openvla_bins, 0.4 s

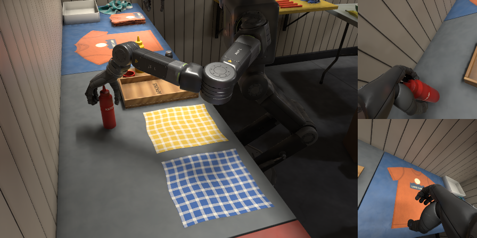R -127 -589 1623, 0 82 57, -99 -9 12, 54, tips 15 12 124, 21 81 126, 4 81 125, -12 82 122, -28 84 109. L -262 -68 1097, 0 82 57, 97 14 -19, 62, tips 15 -8 124, 21 -85 126, 4 -85 126, -12 -86 122, -28 -88 110. Base. Camera 688, 0 -82 -57

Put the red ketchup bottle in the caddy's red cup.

128 128 128 128 128 128 144 128 128 128 128 128 128 128 128 128 128 128 128 128 128 128 128 128 129 128 128 128 137 128 123 128 128 131 128 128 132 128 128 133 128 128 131 128 128 128 128
